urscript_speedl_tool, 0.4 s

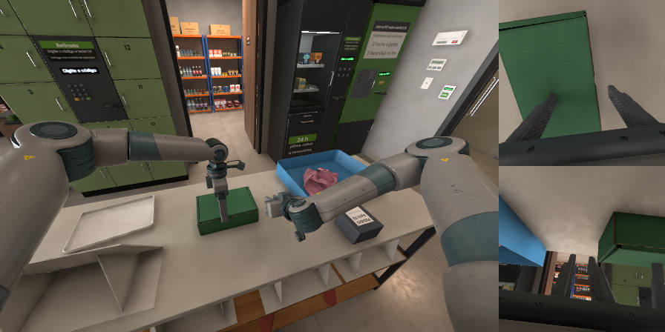R 90 500 495, -22 56 80, -97 -2 -25, 24. L -108 521 459, 2 100 -7, 27 -8 -96, 100. Base. Camera 617, 0 56 83, 100 0 0

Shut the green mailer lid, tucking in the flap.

speedl(in_tool([0.000, 0.000, 0.000, 0.00, 0.00, 0.00]), a=5) # right
rq_move(207) # right
speedl(in_tool([-0.001, 0.008, -0.066, 0.00, 0.00, 0.00]), a=5) # left
rq_move(55) # left
set_base([0.000, 0.000, 0.000])
